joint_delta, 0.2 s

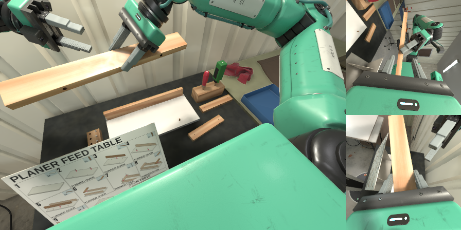R joints 100 48 -75 119 -65 58 -36, 483 -47 442, 7 74 -67, 94 18 30, 58. L joints 96 35 -84 84 -15 76 1, 553 27 473, -52 -81 -27, -34 -9 94, 49. Torso joints 708. Base. Head -25 55. Camera 123 -31 648, 52 -25 -82, -43 -91 0

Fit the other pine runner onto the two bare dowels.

R524467501484490511502490 L500500499501499499500500 B500500500
